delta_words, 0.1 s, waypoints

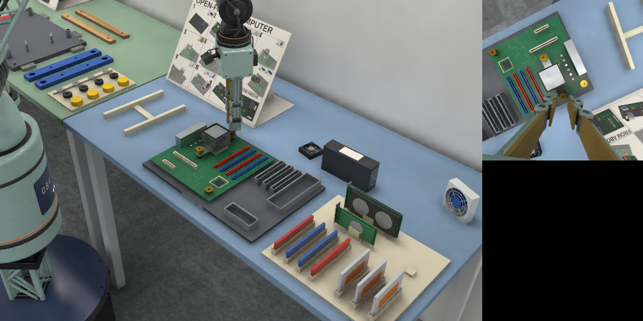R -15 873 1324, 0 100 0, -19 0 98, 28. Base. Camera 1744, 0 61 79, 100 -1 0

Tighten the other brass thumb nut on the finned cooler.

R left 1 down 1 away 2 ccw 17 B500500500
